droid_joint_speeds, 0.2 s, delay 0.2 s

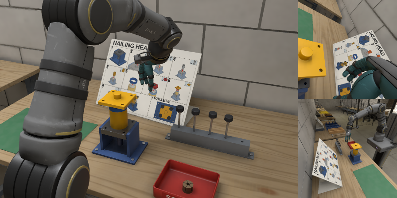R joints -5 22 -13 92 44 49 -74, 551 39 237, -1 0 -100, 73 68 0, 40, tips 12 13 104, 20 66 105, 5 66 105. Torso joints 569. Base. Camera -177 -264 605, 82 33 -47, 38 -92 0

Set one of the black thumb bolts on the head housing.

[0.30, 0.66, 0.01, -0.56, 0.20, -0.11, -0.05, 0.50, 0.000, 0.000, 0.000, 0.000, 0.000, 0.000, 0.000, 0.000, 0.000, 0.000, 0.000, 0.000, 0.00]
